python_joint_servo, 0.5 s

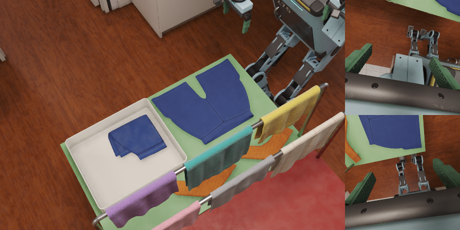R joints 149 10 -94 83 -55 97 -106, 432 2 1219, 0 0 -100, 0 -100 0, 110. L joints 44 138 28 117 -24 103 -141, 223 291 1310, 0 0 -100, 0 -100 0, 110. Torso joints 439. Base. Camera 1158 791 2372, -23 -43 -87, -84 53 -4
right.servo_j([2.603, 0.179, -1.633, 1.442, -0.958, 1.700, -1.857])
right.gripper.move(0.110)
left.servo_j([0.764, 2.402, 0.482, 2.049, -0.413, 1.793, -2.460])
left.gripper.move(0.110)
torso.move(0.439)
base.move(0.000, 0.000, 0.000)

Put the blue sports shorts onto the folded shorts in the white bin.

left.servo_j([0.763, 2.403, 0.482, 2.048, -0.414, 1.794, -2.460])
base.move(0.003, -0.081, 0.156)
